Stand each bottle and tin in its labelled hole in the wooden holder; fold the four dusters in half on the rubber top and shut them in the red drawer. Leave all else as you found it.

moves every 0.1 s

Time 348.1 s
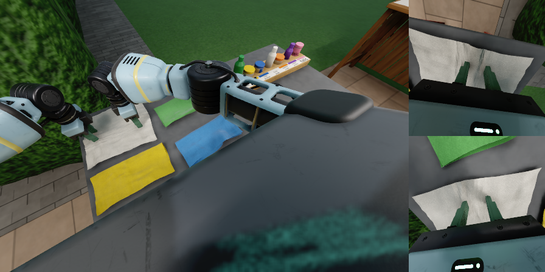C561 R430621333500600500549500413040e503557312 L392622315500600500451500587032e389555239 E469561

R500504501500500500490
R499501501 L499501501
hold
hold
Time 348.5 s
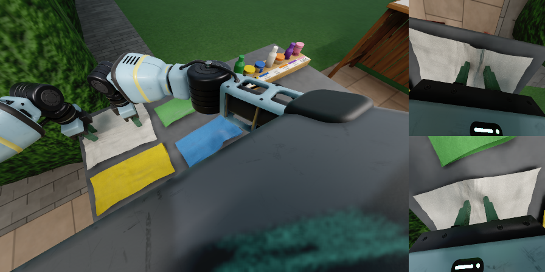C561 R430621333500600500549500413030e503556312 L392622315500600500451500587031e389555238 E469561

R500501500 L500501500
hold
R500501500500500500503
R500502500 L500502500
R500503500 L500503500
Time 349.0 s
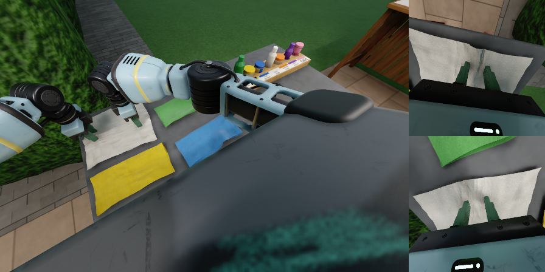C561 R430621333500600500549500413032e503557312 L392622315500600500451500587031e389555238 E469561

L500504500
R500504500
hold
R500504500500500500490 L500504500500500500490
hold
R500504501500500500495
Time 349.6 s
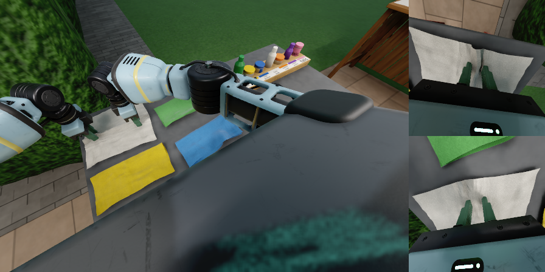C561 R430621333500600500549500413023e503557312 L392622315500600500451500587022e389555239 E469561

L499505501
R500504502500500500490 L499505501500500500490
R500504502500500500490 L499504501500500500490
R500504501500500500493 L499504501500500500493
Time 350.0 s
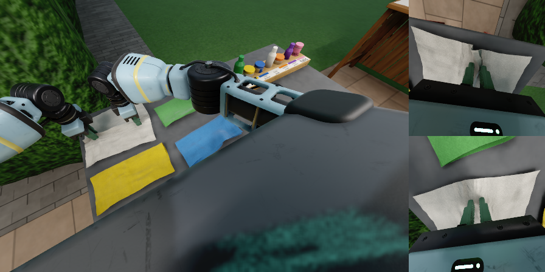C561 R430621333500600500549500413013e503557312 L392622315500600500451500587014e389555239 E469561

R500505501500500500494 L499504501500500500493
R500504501500500500495
hold
hold
